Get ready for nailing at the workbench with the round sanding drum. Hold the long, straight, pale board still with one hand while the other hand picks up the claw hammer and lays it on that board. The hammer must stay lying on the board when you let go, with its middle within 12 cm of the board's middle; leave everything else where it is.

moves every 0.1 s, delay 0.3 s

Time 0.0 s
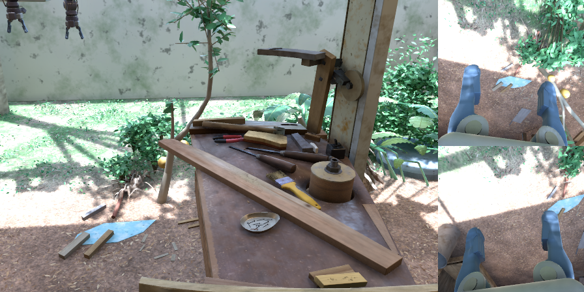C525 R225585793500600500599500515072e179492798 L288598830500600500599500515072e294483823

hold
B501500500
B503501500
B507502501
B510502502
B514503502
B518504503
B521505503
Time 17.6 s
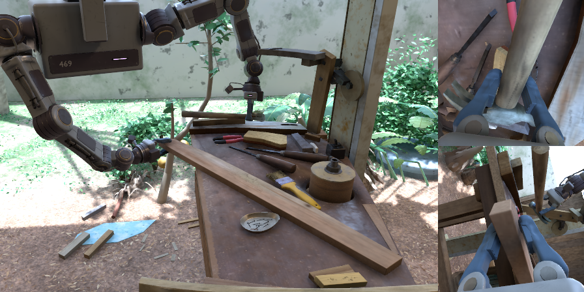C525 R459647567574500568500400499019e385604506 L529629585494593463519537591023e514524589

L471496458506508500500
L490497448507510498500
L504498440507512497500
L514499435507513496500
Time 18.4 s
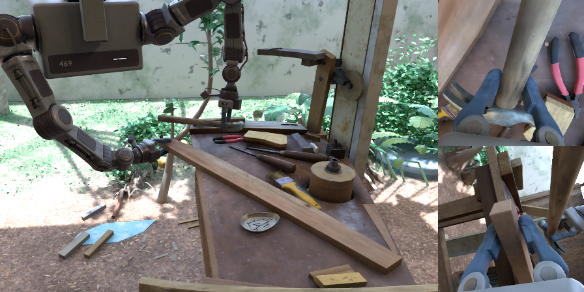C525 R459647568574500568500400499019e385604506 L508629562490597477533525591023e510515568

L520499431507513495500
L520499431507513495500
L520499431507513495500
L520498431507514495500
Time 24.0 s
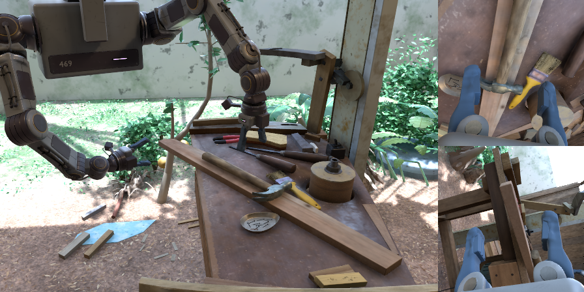C525 R443647552574500568500400499071e375601489 L527615497501600505574496567072e492520530

done
